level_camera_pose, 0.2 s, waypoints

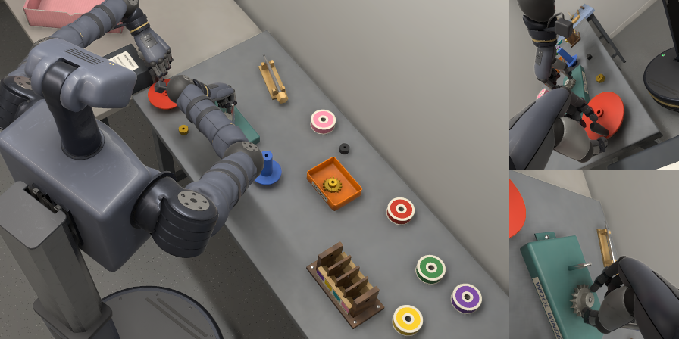R -84 1675 1261, 33 93 -18, 49 -1 87, 16, tips 14 24 124, 15 67 124, 7 44 64, -10 42 56, -22 42 51. L -281 1670 1393, 11 99 -9, -60 14 79, 16, tips 15 -25 125, 15 -69 126, 7 -44 74, -10 -40 66, -21 -39 60. Base. Camera 1732, 0 84 54, 100 0 0
R479919565533593482549499587016t500500500i500500500m500500500r500500500l500500500 L430917598511599491440514579016t500500500i500500500m500500500r500500500l500500500 B500500500

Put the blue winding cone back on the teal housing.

R479912565531594484551498586028t501492500i500510500m500498507r500497505l501498506 L430917598509599489440514579016m500500499r500500499
